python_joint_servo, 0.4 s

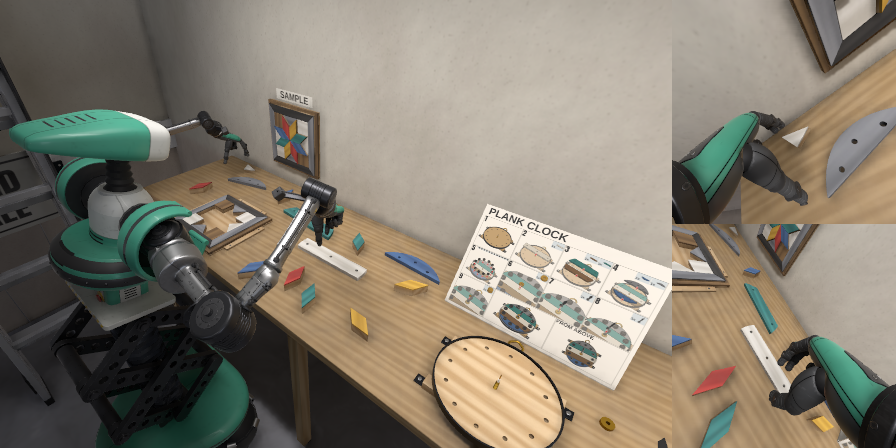R joints 116 106 -76 114 110 -81 -18, 394 -425 181, -1 0 -100, 87 49 -1, 40, tips 15 19 124, 24 74 126, 6 74 125, -10 41 66, -21 39 60. L joints 102 57 -81 78 75 -64 22, 674 347 92, 1 0 -100, -100 1 -1, 96, tips 15 12 123, 24 -106 124, 6 -106 126, -10 -39 65, -22 -38 59. Torso joints 173. Base. Camera -193 -948 764, 64 52 -57, 64 -77 2
right.servo_j([2.023, 1.849, -1.324, 1.991, 1.924, -1.422, -0.309])
right.gripper.move(0.040)
right.move_thumb(0.015, 0.019, 0.124)
right.move_index(0.024, 0.074, 0.126)
right.move_middle(0.006, 0.074, 0.125)
right.move_ring(-0.010, 0.041, 0.066)
right.move_little(-0.021, 0.039, 0.060)
left.servo_j([1.782, 0.997, -1.407, 1.362, 1.302, -1.114, 0.389])
left.gripper.move(0.096)
left.move_thumb(0.015, 0.012, 0.123)
left.move_index(0.024, -0.106, 0.124)
left.move_middle(0.006, -0.106, 0.126)
left.move_ring(-0.010, -0.039, 0.065)
left.move_little(-0.022, -0.038, 0.059)
torso.move(0.173)
base.move(0.000, 0.000, 0.000)

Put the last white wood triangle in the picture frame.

right.gripper.move(0.039)
right.move_thumb(0.016, 0.019, 0.124)
left.servo_j([1.788, 0.966, -1.423, 1.353, 1.213, -1.146, 0.553])
left.gripper.move(0.093)
left.move_thumb(0.015, 0.006, 0.124)
left.move_index(0.024, -0.099, 0.126)
left.move_middle(0.006, -0.104, 0.126)
left.move_ring(-0.010, -0.040, 0.066)
left.move_little(-0.022, -0.039, 0.060)
